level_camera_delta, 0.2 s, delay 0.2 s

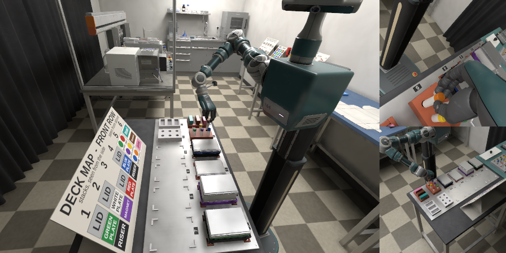R 132 512 860, 0 100 0, 52 0 -85, 9, tips 15 35 123, 24 60 125, 7 59 125, -10 43 56, -22 41 51. Base. Camera 613, 3 55 84, 100 -5 0

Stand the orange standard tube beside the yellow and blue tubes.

R499506500496500497491t501511496i499494498m500495498r500499500l501499501 B500500500
